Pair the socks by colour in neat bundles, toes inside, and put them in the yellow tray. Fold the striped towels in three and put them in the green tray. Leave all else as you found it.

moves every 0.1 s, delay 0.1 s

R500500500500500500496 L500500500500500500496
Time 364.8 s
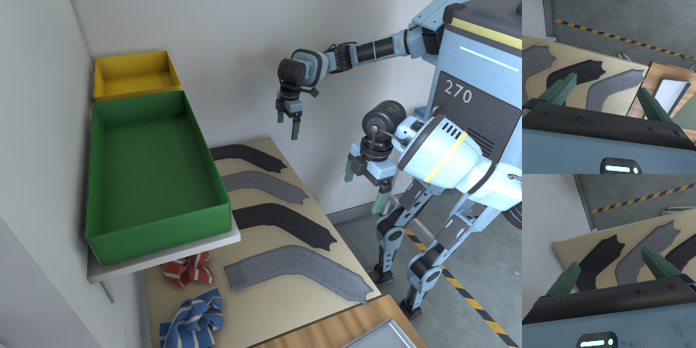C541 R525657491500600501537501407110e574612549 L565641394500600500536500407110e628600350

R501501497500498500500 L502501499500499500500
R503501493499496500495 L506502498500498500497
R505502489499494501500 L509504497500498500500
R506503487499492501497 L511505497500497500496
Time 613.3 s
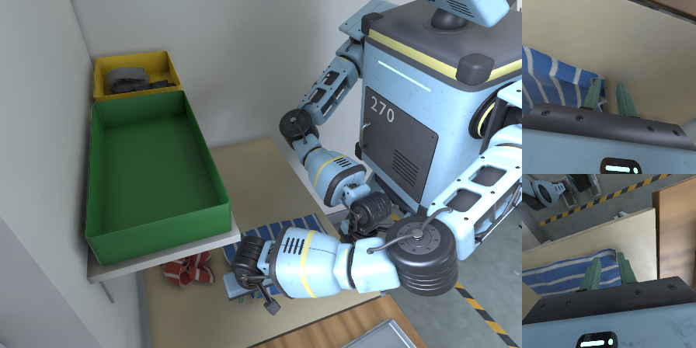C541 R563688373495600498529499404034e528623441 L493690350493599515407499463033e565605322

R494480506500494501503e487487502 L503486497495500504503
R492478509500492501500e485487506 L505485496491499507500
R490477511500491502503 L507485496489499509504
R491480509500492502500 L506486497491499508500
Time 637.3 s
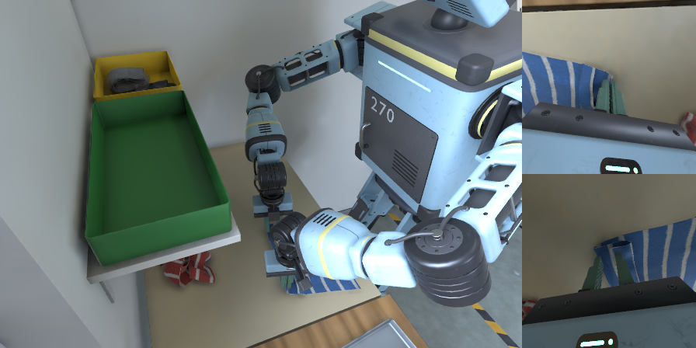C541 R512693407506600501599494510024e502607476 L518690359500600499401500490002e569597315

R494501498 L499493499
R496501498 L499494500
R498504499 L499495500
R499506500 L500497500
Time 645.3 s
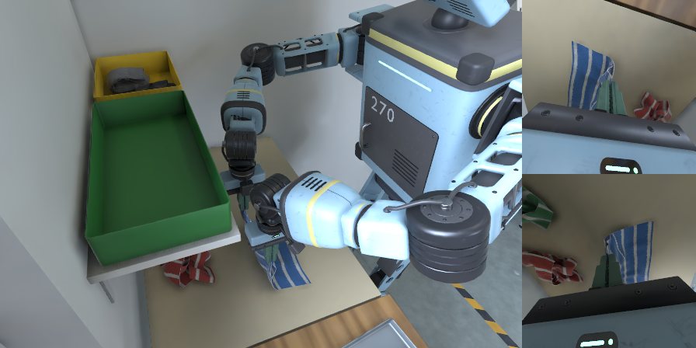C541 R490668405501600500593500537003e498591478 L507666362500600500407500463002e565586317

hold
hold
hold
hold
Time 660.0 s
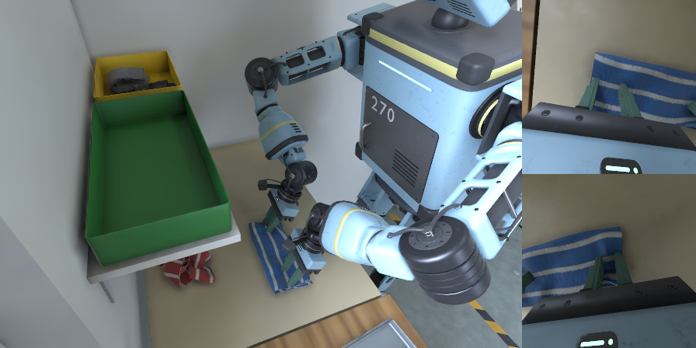C541 R508694410459590487470500595021e501600473 L519693366460590485469503595031e569599317

L499504502
L499504503500500500493
L499504504
hold
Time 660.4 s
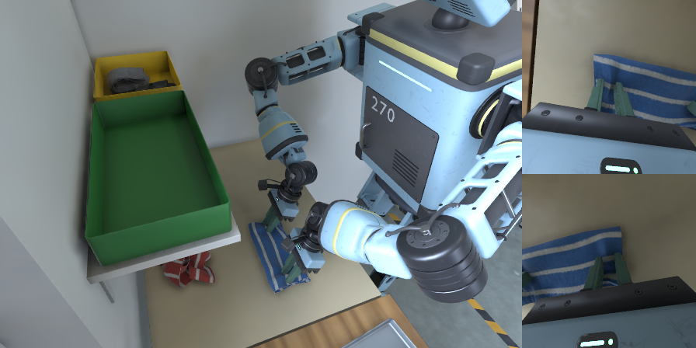C541 R508694410459590487470500595021e501600473 L518693367460590484470503595020e568599317

L500504502501500499500
hold
hold
R501504498500500499494 L500504502501500500495
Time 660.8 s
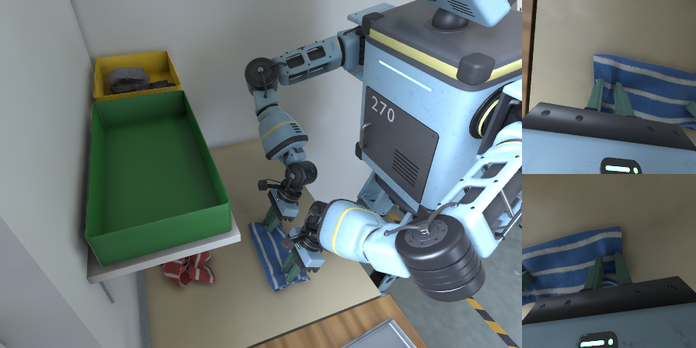C541 R508694410459590487470500595021e501600473 L518693367460590484469503595020e568599318

R501504497500500499490 L500505503501500500490
R501505497 L500505504
R501505498500500499496 L500505504500500499497
R502505497 L500505504
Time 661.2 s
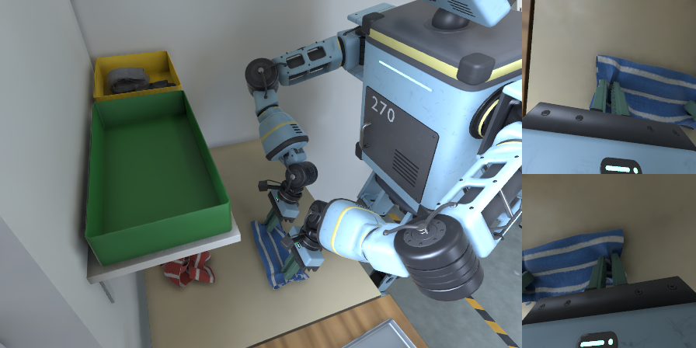C541 R508694409459590487470500595006e501600472 L518693369460590485469503595005e567599319

R501505497 L500505503
R501505498500500499495 L500505502501500499495
R501505499
hold
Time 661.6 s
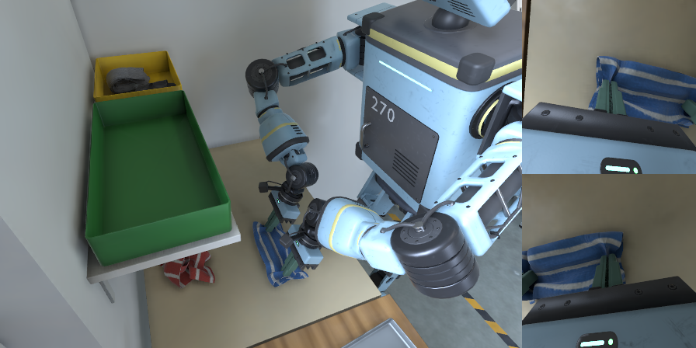C541 R508694408459591487470500595002e501601471 L518693369460590485469503595002e566599319

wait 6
R501501500 L500502500
R501498500 L500498500
R499494500 L500494500
R499490500 L500490500
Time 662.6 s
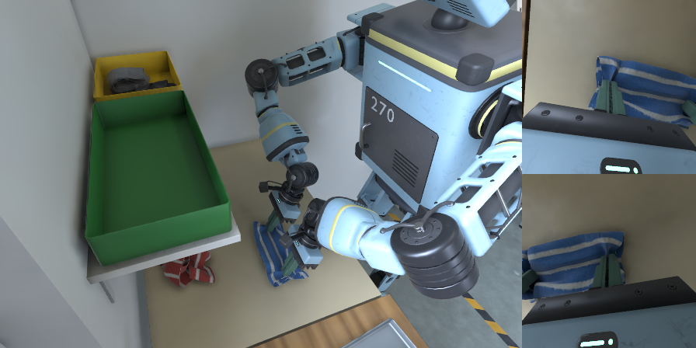C541 R509694408460591487470500595002e501600471 L518692369461591485469502595002e566599319

R501489501 L501489501
R501490501 L501491501
R500493500 L500493500
R500496500500500500500 L500495500
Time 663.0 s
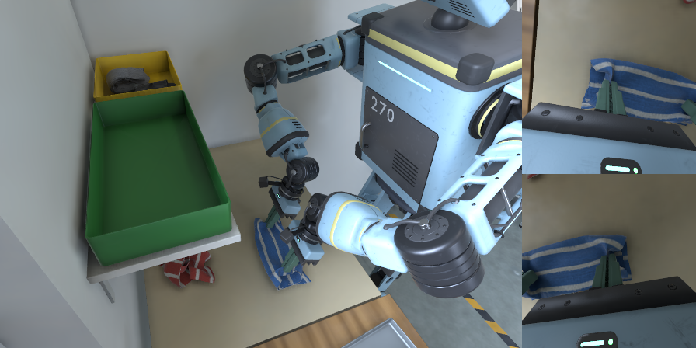C541 R508688408460591487470500595002e500597472 L518687370460591485469502595002e567596318

R501499500
R501500500
hold
L500501500
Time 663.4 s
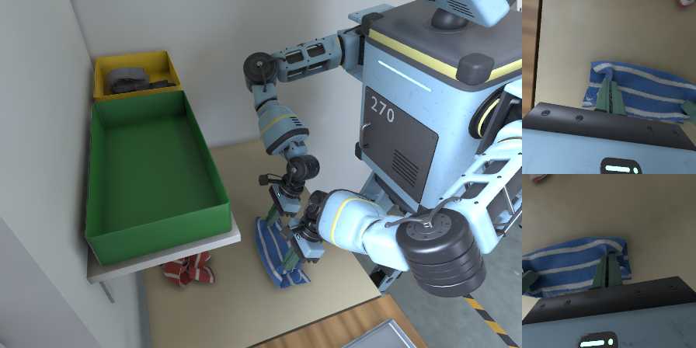C541 R508688408460591487470500595002e500596472 L518686369461591485469502595002e567595317

R500501500
hold
hold
R500502500 L500502500
hold
L501501500
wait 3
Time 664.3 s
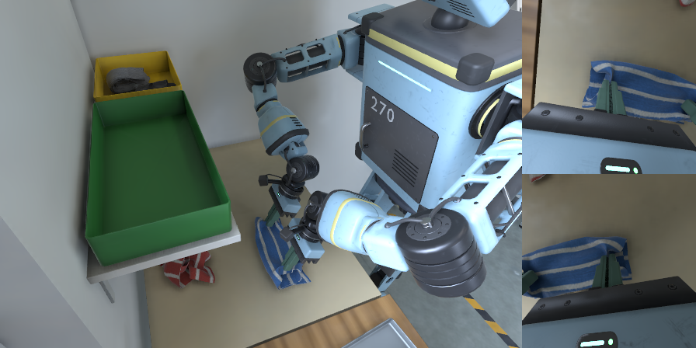C541 R508688408460591487470500595002e500596472 L518686369461591485469502595002e567595317

R504501501 L503501501
R507502502 L507502502501500500500
R509502503 L510503503501500501500
R510503503 L510503503501500501500
R510504503 L510503502
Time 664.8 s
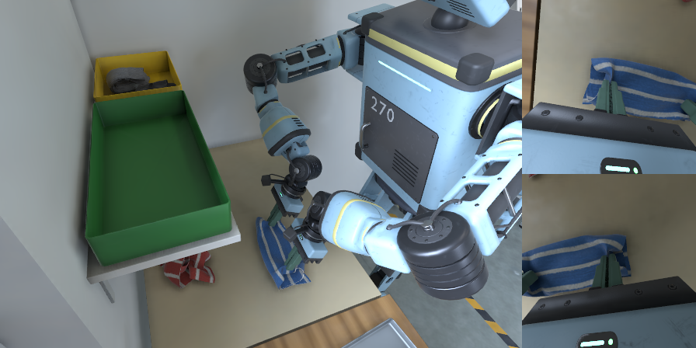C541 R511689409460591487470500595002e501598472 L521687370460590486469501595002e568597317

R509504502 L509504503501500500500
R509505502 L509506503
R509507502 L508507502
R508509502 L507508502
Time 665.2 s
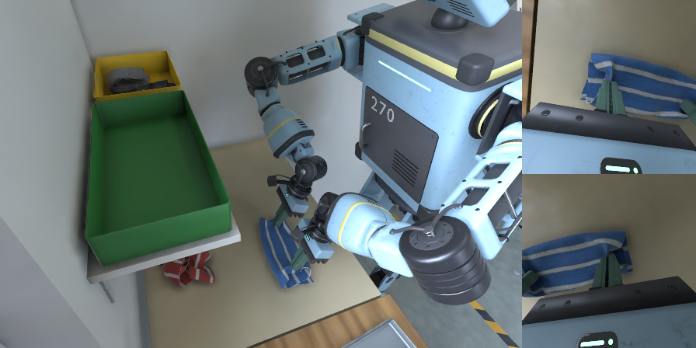C541 R516691410460591487470500595002e501600471 L525689372460591487469500595002e569599316

R506510502 L507509502
R505508502 L506508502
R503506502500500500510e501502497 L504506501500500500510
R501503502500500500507 L502503499500500500507
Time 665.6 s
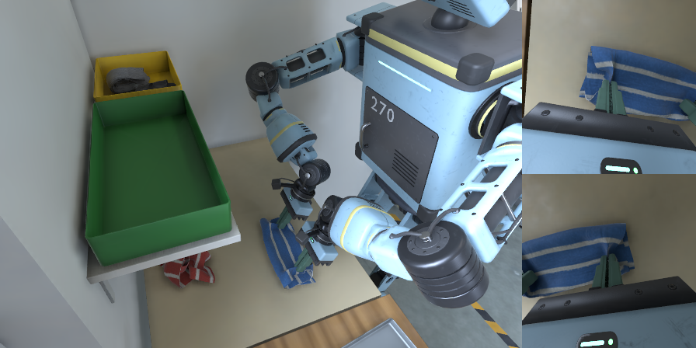C541 R518694411460591487470500595002e502602471 L527692372459590487469500595002e569602317

R500502503500500500513 L501502497500500500511
R499502505 L501502495
R498502507500500500518 L502502494500500499513
R497503508 L503502492
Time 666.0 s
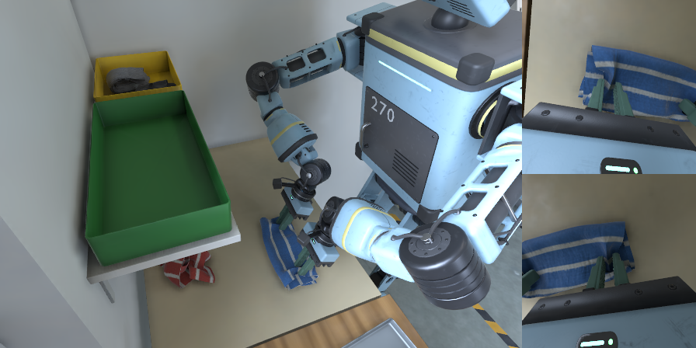C541 R518694412460590487470501595024e502602472 L528693371459590487469500595025e570601316

R497503508500500499510 L503502492500500500510
R497503507 L502502493
R498502505501501500500 L501502495500499499500
R498498504500504499500 L500498496501496499500
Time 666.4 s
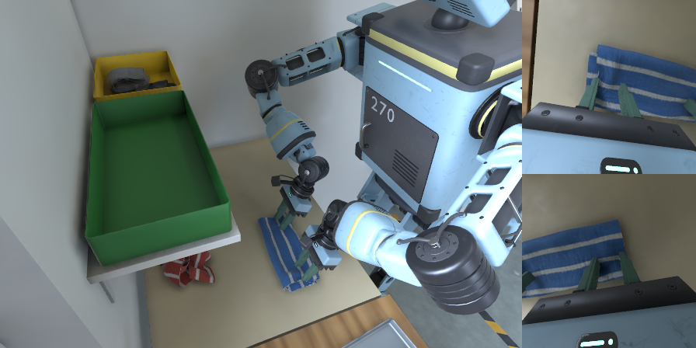C541 R517694414460591486469501595036e501602474 L529693369459590487470500595036e572601314

R499494503498506497500 L500494497503492499500e500495498
R499491502497508497500 L500491498503490499500e501494497
R500490501496509497500 L501490499503490499500
R500490501496510495500 L502490500505488499500
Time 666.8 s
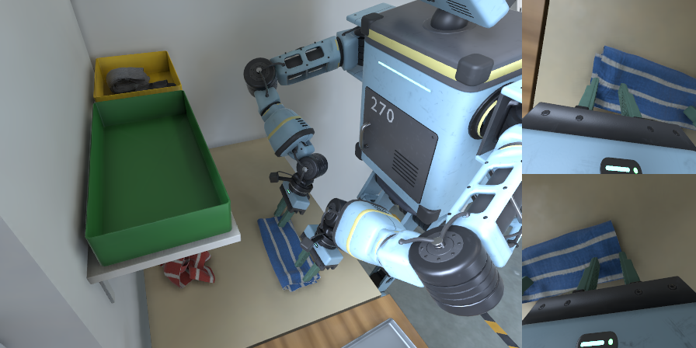C541 R517691415462592487479505598036e500601477 L529690368462591486458497591036e573599313

R501489501495512494500 L501490500506485498500
R500489501494514495500 L501489500506484498500
R500490501495514495500 L501490500506484498500
R502493501497515494500 L502493500505484498500
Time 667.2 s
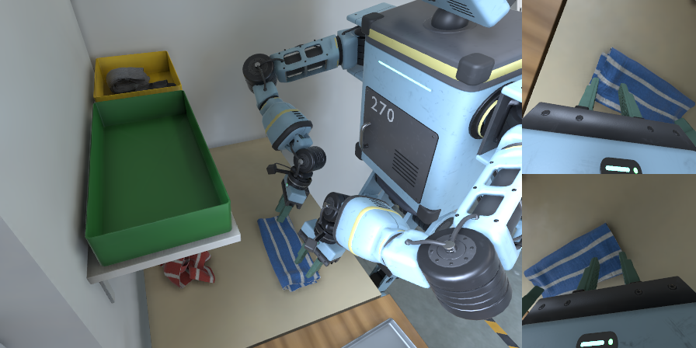C541 R517686416467594487499513599036e500600482 L530685368467593487439490579036e575599311

R502497501498516494500 L502497500504484497500
R502499501498516495500 L503499500504484497500
R502498501499516496500 L502498500504484497500
R502498501499515495500 L502498500504485497500
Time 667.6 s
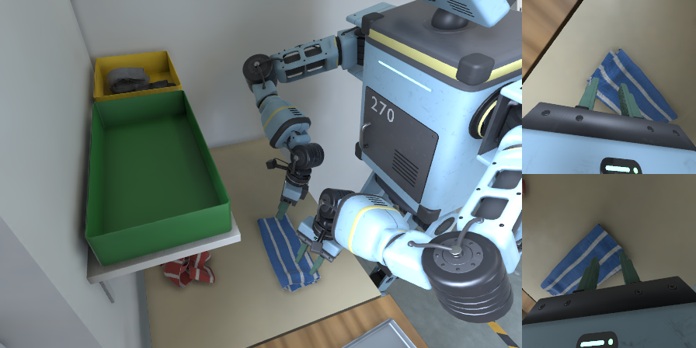C541 R518685416472596492524515596036e500603484 L531683368474596486421487560036e575601311

R502499500499514495500 L503499500503486497500
R502500500499513496500 L503500500503487497500
R503500500499513496500 L502499500503487498500
R503499501499513496500e500502500 L503499500503487498500
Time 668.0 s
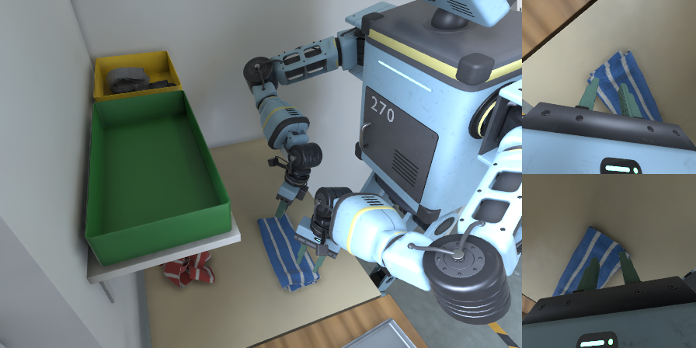C541 R519684416477597496545514588036e501605484 L532683368481597487410488541036e576602311

R502499500499513496500 L503499501503488497500
R502499500499513496500 L503499501504488497500e501500500
R503499501499513496500 L502499500503487498500
R503499500499513496500 L502500500503487498500
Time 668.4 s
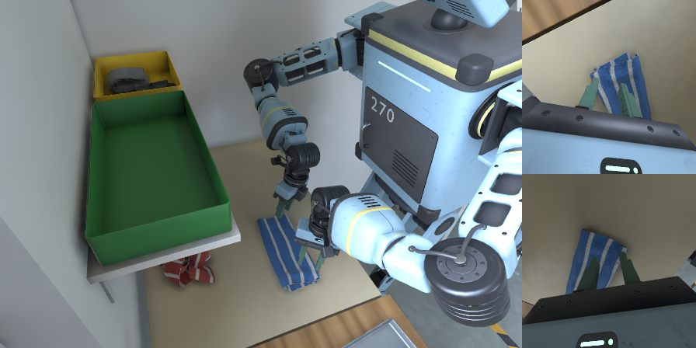C541 R520683417483599499563512577036e501606485 L533682369487599489403490522036e577603310

R504500500499513496500 L503500501503488497500
R503499500499513496500 L503499501503488498500
R503500500499513496500 L503499501503488498500
R503500500499514496500 L503500501503487497500
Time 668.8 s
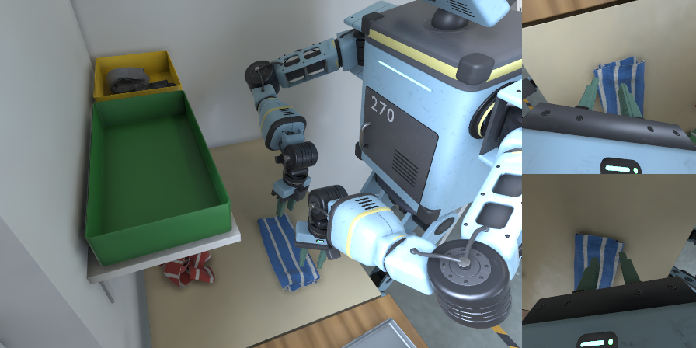C541 R521683417489599500578508562036e502608486 L534682369492599492400492503036e578605310

R503499500499514495500 L503499501504486497500
R503499499499515495500 L503499501504486498500
R504500499499515496497 L503500501503487498497
R504500500499513496500 L502500501503488497500
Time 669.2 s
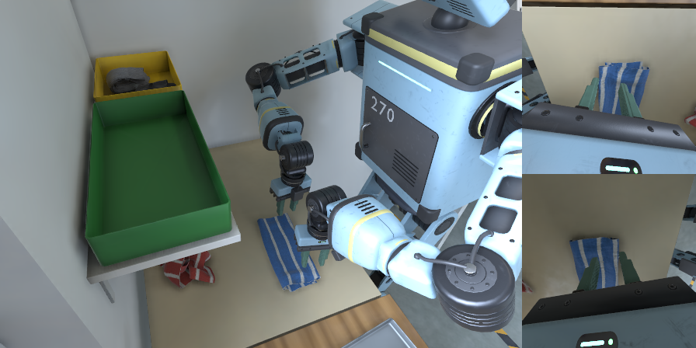C541 R523683416496600501590503543036e503611488 L536682369497600497402496482036e580606309

R502499500499511496500 L502499501503489498500
R501500500499507498500 L502500501502494499500
L501500501
hold
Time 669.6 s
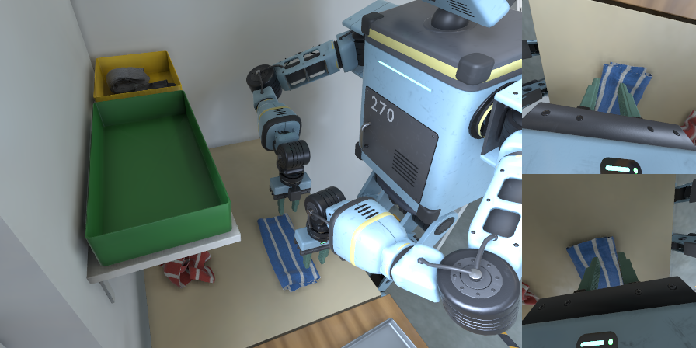C541 R524683416500600500595500530033e503612489 L537682370500600500405500469033e581607309

hold
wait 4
R500499499
hold
hold
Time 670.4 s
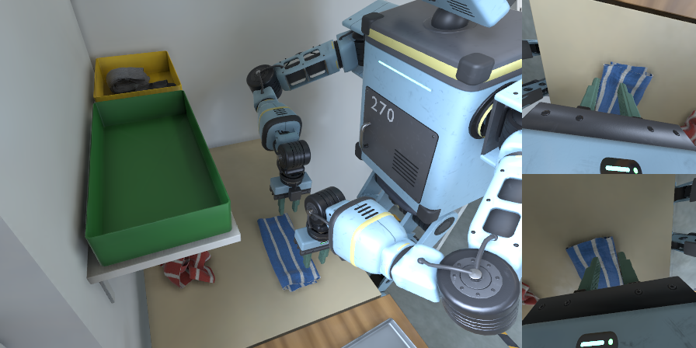C541 R524683416500600500595500530033e503612489 L536681370500600500405500470033e581607309

hold
R502508501499501501500 L501508502499501501500
R503516502499502502500 L503517503499502503500
R503520502500502503500 L503520503499502503500
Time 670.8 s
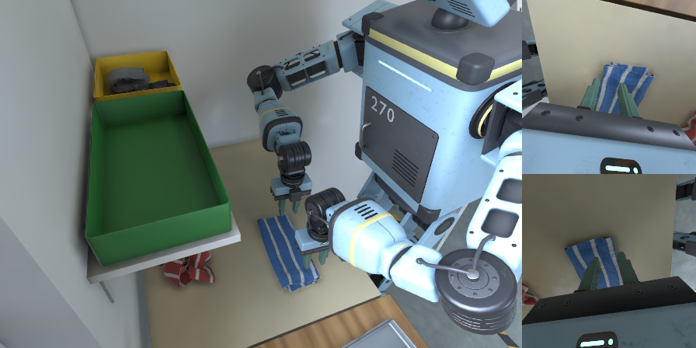C541 R524686417499600499596502529033e504614489 L537685371498600499404498471033e581609310

R502520501499502503500e503508498 L502519502499502502500e500507504
R501518501 L501518502500501501500e499506504
R500514500 L500514500
R501511500 L500510500
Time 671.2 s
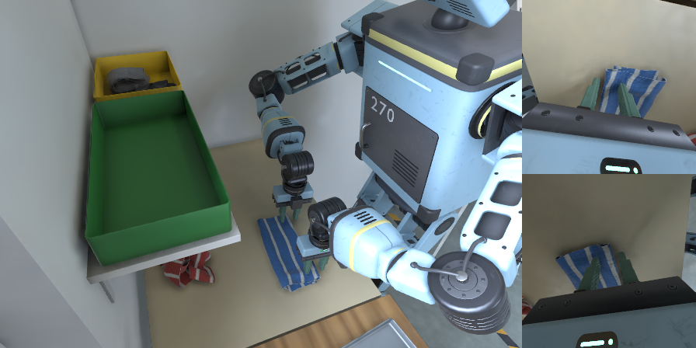C541 R525694417496600498596504527033e506617488 L537693371496600499404496473033e581612311

R500508500 L500508500
R499504500 L500504500
hold
hold
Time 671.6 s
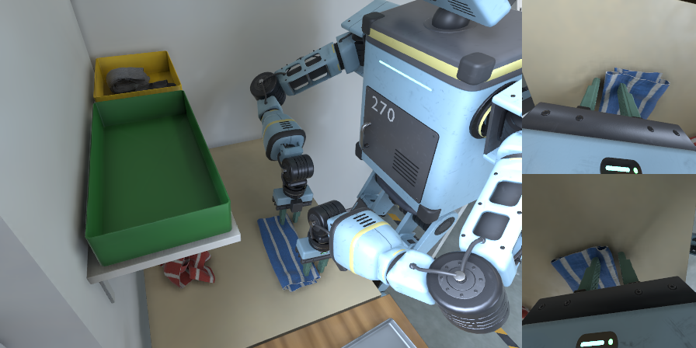C541 R525695417496600498596505527033e506618488 L537694371495600498404495473033e581613312

L500504500
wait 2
R499502500 L499505500
R498502500501500499493 L498505500500500500493
R497502499 L498504499
R497502499500500499495 L498504499501500499492
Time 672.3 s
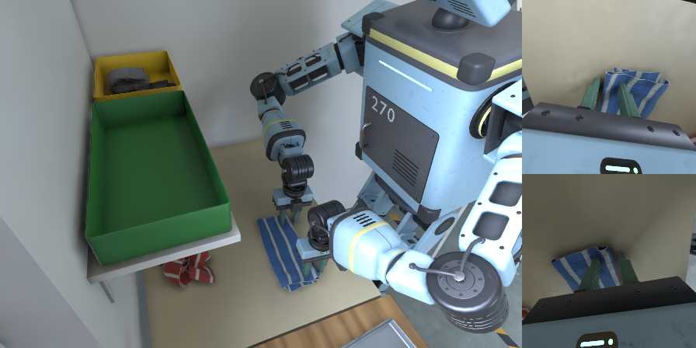C541 R525695417496600499596504527026e506617488 L537694371494600498404494473026e581613312

R497502500 L498504499
R497502500500500500493 L498504499500500499493
R496503500
R497503500500500500495 L498505498500500499494
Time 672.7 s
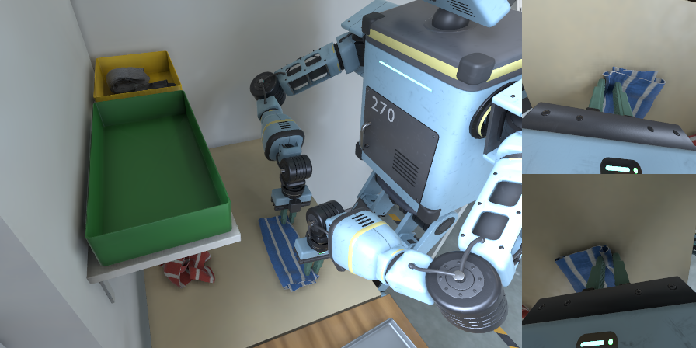C541 R524695417496600499596505527015e506617488 L536694371495600498404495473016e581613312

R496502500 L497505498
R496503500500500499495 L497505498500500499495
R496503499 L497505498
R496502500500501500495 L498505497
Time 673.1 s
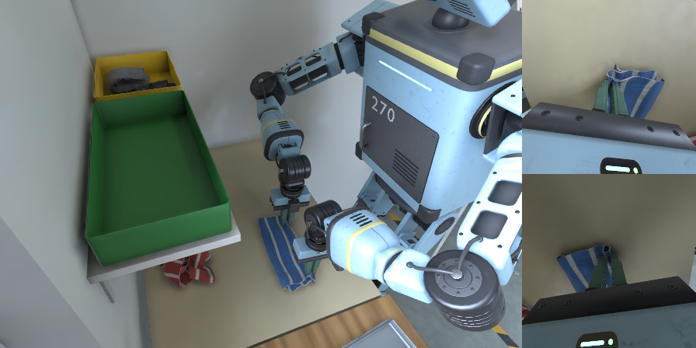C541 R523695416496600498596504527010e506617488 L535694371495600498404495473005e580613313

R497502500500501500495
hold
R498503501501500500500
hold
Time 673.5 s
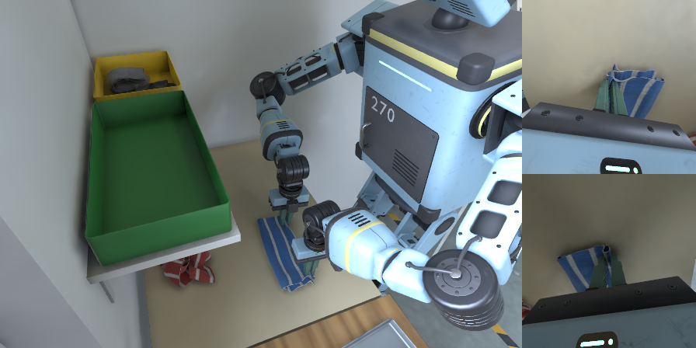C541 R522695416496600498596504527009e506617488 L534694371496600498404495473005e580613313

hold
L500505498500500500500
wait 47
R498500501500500500500 L499502498
R498498501500500501500 L499500498500499500500
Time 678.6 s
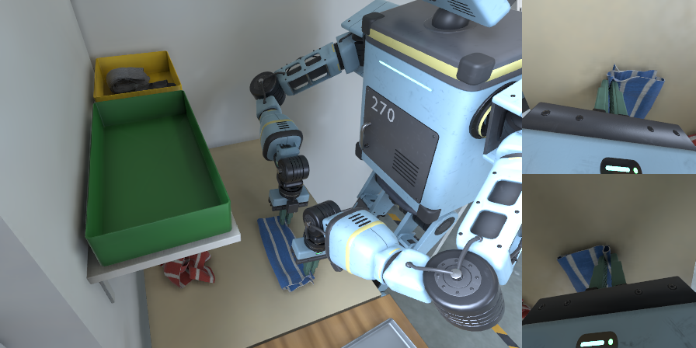C541 R522695416496600498596504527009e506617488 L534694371495600498404495473005e580613312

R497495500500499502500 L499496498500499501495
R497491499500499502500 L499492498500499502500
R497489499500499502500 L498489499499499503500
R497488500499499502500 L498488500499499503500
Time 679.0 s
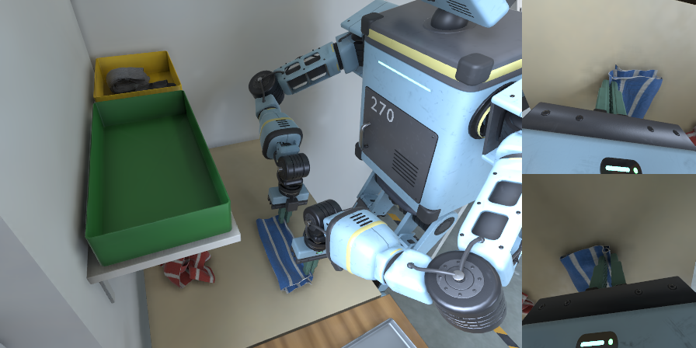C541 R521692416493600498596507528009e505615488 L534691370493600498404493472002e581611311

R494485499499499503500 L496485500499499503500
R490482499499498504500 L493482499499498504500
R488479498498498505500 L491479499498497505500
R485476498498497506500 L490477499498497505500
